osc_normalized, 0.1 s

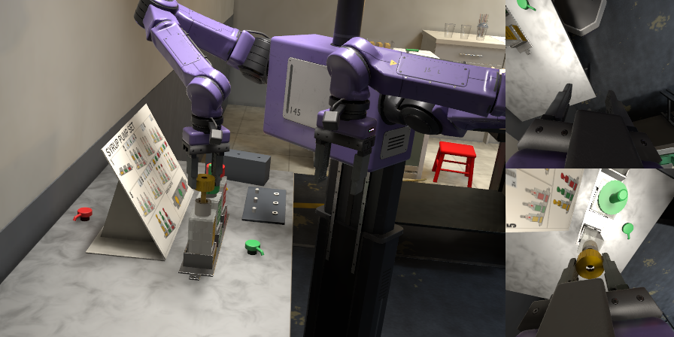R 354 -115 209, 0 0 -100, -96 29 0, 46. L 340 240 327, 0 0 -100, -15 99 0, 64. Base. Camera 1155 822 705, -67 -66 -35, -72 69 8

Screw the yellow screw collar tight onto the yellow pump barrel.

[0.000, 0.000, -0.043, 0.000, 0.000, 0.000, 0.22, 0.000, 0.000, 0.000, 0.000, 0.000, 0.000, -0.37, 0.000, 0.000, 0.000]
